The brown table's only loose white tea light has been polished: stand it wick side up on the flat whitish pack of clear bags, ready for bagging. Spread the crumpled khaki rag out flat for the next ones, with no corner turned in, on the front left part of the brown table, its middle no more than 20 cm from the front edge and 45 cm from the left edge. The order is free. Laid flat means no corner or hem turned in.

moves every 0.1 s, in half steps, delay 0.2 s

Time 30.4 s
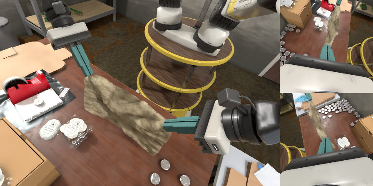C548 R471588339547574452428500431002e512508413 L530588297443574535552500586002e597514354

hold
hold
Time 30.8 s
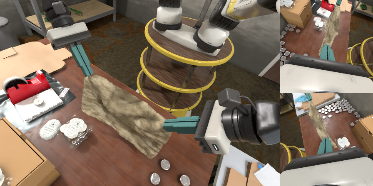C548 R471588339547574452428500431002e512508413 L530588297443574535552500586002e597514354

hold
hold
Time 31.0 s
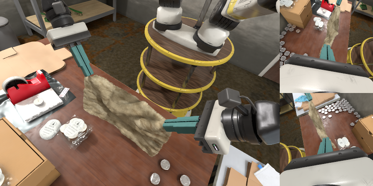C548 R471588339547574452428500431002e512508413 L530588297443574535552500586002e597514354

hold
hold
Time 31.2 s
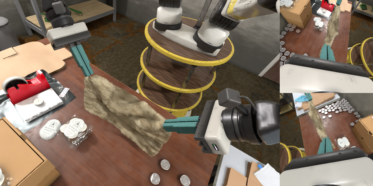C548 R471588339547574452428500431002e512508413 L530588297443574535552500586002e597514354

hold
hold
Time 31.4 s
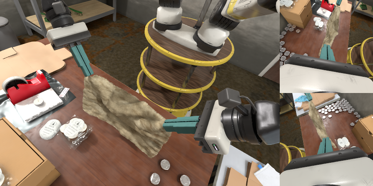C548 R471588339547574452428500431002e512508413 L530588297443574535552500586002e597514354

hold
hold
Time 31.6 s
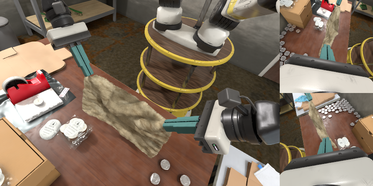C548 R471588339547574452428500431002e512508413 L530588297443574535552500586002e597514354

hold
hold
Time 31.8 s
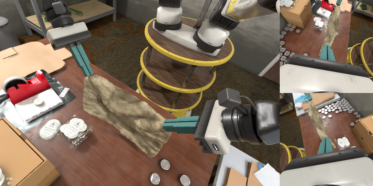C548 R471588339547574452428500431002e512508413 L530588297443574535552500586002e597514354

R500514503 L501514501
R500534506e495524486 L503534503
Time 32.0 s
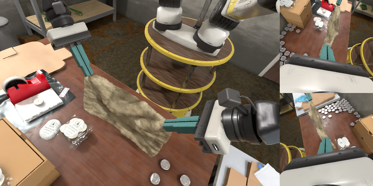C548 R471588339547574452428500431002e512508413 L530588297443574535552500586002e597514354

R504556513 L508556509
R512570522500498500500 L516570518
